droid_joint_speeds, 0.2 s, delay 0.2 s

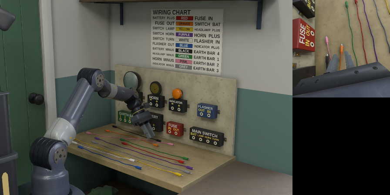R joints -10 53 55 -34 77 102, 652 -14 831, 8 -54 -84, -99 -13 0, 24. Torso joints 350. Base. Camera -749 -1180 1432, 74 63 -22, 65 -76 0

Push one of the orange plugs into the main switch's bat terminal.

[0.04, 0.09, -0.09, 0.02, 0.08, 0.11, 0.78, -0.001, 0.000, 0.000, 0.00]
